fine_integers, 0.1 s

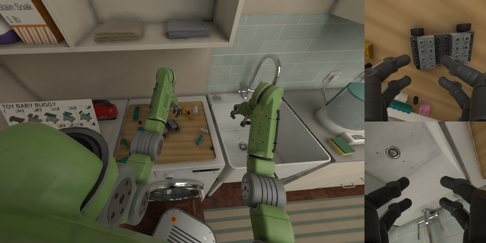R 654 -43 165, 41 11 -91, 7 99 16, 44, tips 18 -30 146, 18 30 146, -18 30 146, -18 -30 146. L 550 324 106, 0 0 -100, -80 59 0, 43, tips 19 30 147, 18 -30 147, -18 -30 147, -18 30 147. Base. Camera 103 34 691, 57 28 -77, 43 -90 0
65380,-4339,16548,1442,27156,1911,4400,1842,-3019,14633,1842,2981,14628,-1842,2982,14628,-1842,-2982,14628,54966,32425,10626,-14128,28035,-40,4349,1863,2997,14679,1842,-2952,14687,-1842,-2982,14696,-1842,2952,14688,0,0,0

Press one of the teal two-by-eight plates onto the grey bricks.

65428,-4343,16520,1446,27155,1922,4442,1842,-3041,14637,1842,3072,14608,-1842,3072,14608,-1842,-3072,14608,55002,32436,10584,-14131,28039,-32,10098,1864,6323,14906,1842,-6271,14855,-1842,-6409,14876,-1842,6470,14867,6,3,-1
